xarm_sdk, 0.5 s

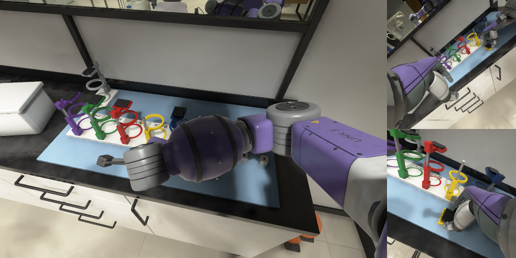R 395 38 34, 9 23 -97, 91 -41 -1, 22, tips 16 20 125, 14 71 126, 6 45 65, -10 42 58. L 348 371 202, 0 0 -100, -84 54 0, 17, tips 15 -24 124, 15 -70 125, 6 -43 74, -10 -40 66. Base. Head -14 49. Camera 104 -19 496, 64 -15 -75, -23 -97 0
right.set_servo_cartesian([394.8, 38.4, 34.2, -179.4, -14.2, 65.5])
right.set_gripper_position(197)
right.move_thumb(15.8, 20.5, 124.7)
right.move_index(14.3, 70.9, 125.8)
right.move_middle(6.4, 44.5, 65.3)
right.move_ring(-10.0, 42.2, 57.9)
left.set_servo_cartesian([347.9, 370.8, 202.2, -179.9, -0.1, -122.6])
left.set_gripper_position(154)
left.move_thumb(15.2, -24.1, 124.2)
left.move_index(15.3, -69.9, 125.4)
left.move_middle(6.2, -43.2, 74.2)
left.move_ring(-9.9, -39.9, 66.0)
base.move(0.0, 0.0, 0.0)
head.move(-13.5, 48.9)

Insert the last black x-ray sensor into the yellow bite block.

right.set_servo_cartesian([394.6, 36.5, 33.6, -179.2, -14.5, 65.3])
right.set_gripper_position(220)
right.move_thumb(15.6, 18.1, 124.9)
right.move_index(14.4, 72.0, 125.8)
right.move_middle(6.4, 44.6, 65.3)
right.move_ring(-10.0, 42.2, 58.2)
left.set_servo_cartesian([347.8, 371.0, 202.1, -179.9, -0.1, -122.6])
left.move_thumb(15.3, -24.0, 124.2)
left.move_index(15.1, -69.3, 125.0)
left.move_middle(6.1, -43.4, 74.8)
left.move_ring(-9.9, -39.7, 65.9)
base.move(0.1, 0.0, 0.0)
